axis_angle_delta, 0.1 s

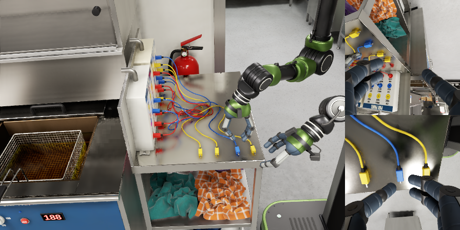R 405 28 66, -4 15 -99, -100 -4 4, 19, tips 0 -18 145, 12 17 147, -12 18 147. L 343 206 140, 62 -29 -73, 42 91 0, 60, tips 0 39 145, 12 -38 147, -12 -38 147. Base. Camera 557 952 878, 7 -80 -60, -100 -2 -9

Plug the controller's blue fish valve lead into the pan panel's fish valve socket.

right position: 0.2 0.1 -1.1; rotation: 0.99 0.11 0.00 0.7; gripper: 1.8; thumb: 0.0 0.0 0.0; index: 0.0 0.0 0.0; middle: 0.0 0.0 0.0
left position: 0.0 0.0 0.0; rotation: 0.86 -0.50 0.03 0.1; gripper: 6.0; thumb: 0.0 0.1 0.0; index: 0.0 0.0 0.0; middle: 0.0 -0.1 0.0
base: 0.0 0.0 0.0
